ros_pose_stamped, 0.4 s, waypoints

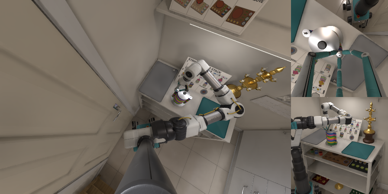R 353 -375 198, 0 0 -100, 64 77 0, 21, tips 0 -17 199, 15 9 199, -15 8 200. Base. Camera 44 -21 1027, 33 -5 -94, -17 -99 -1
pose: {position: {x: 0.3532, y: -0.3755, z: 0.1977}, orientation: {x: -0.337, y: -0.941, z: -0.001, w: 0.001}}
gripper: {position: 0.0210}
thumb: {thumb_x: 0.0000, thumb_y: -0.0166, thumb_z: 0.1990}
index: {index_x: 0.0145, index_y: 0.0086, index_z: 0.1990}
middle: {middle_x: -0.0151, middle_y: 0.0084, middle_z: 0.1995}
base: {forward: 0.0000, left: 0.0000, turn_left: 0.000}

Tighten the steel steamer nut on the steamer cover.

pose: {position: {x: 0.3532, y: -0.3759, z: 0.1981}, orientation: {x: -0.354, y: -0.935, z: -0.002, w: 0.001}}
gripper: {position: 0.0224}
thumb: {thumb_x: 0.0000, thumb_y: -0.0175, thumb_z: 0.1990}
index: {index_x: 0.0157, index_y: 0.0091, index_z: 0.1987}
middle: {middle_x: -0.0162, middle_y: 0.0086, middle_z: 0.1994}
